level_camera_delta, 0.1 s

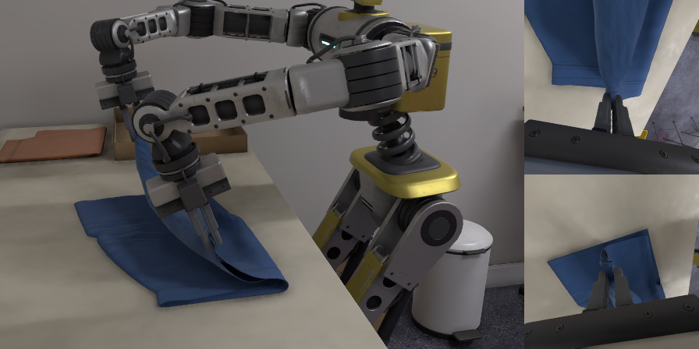R -259 360 1237, 18 98 5, 94 -19 27, 10. L -76 413 849, 32 94 8, 91 -33 24, 5. Base. Camera 1291, 0 34 94, 100 0 0

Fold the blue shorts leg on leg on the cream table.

R483528495501499498497 L490514497501500497499 B500500500
